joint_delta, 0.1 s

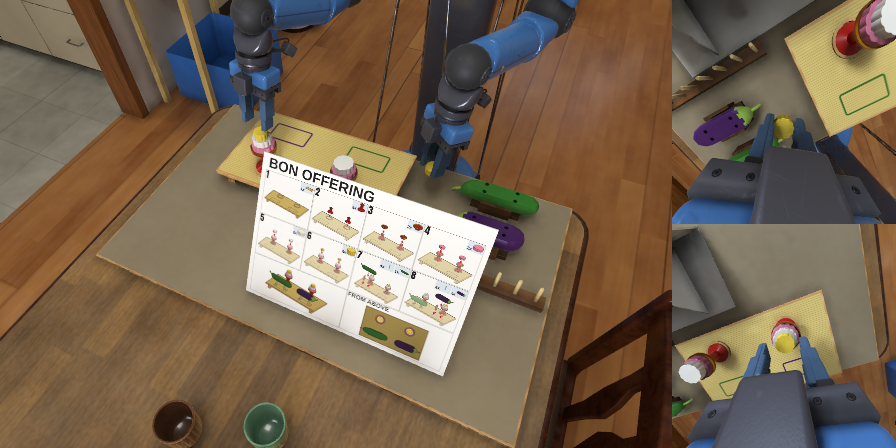R joints 8 1 111 0 -102 2, 468 -268 920, 17 -3 -98, -16 -99 0, 43. L joints -16 -7 112 3 -96 -22, 408 107 882, 13 -10 -99, -62 -78 -1, 28. Torso joints 755. Base. Camera 1095 247 1595, -53 -29 -80, -44 90 -3

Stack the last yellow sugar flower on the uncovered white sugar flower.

R501500500501500500500 L421553466480488646496
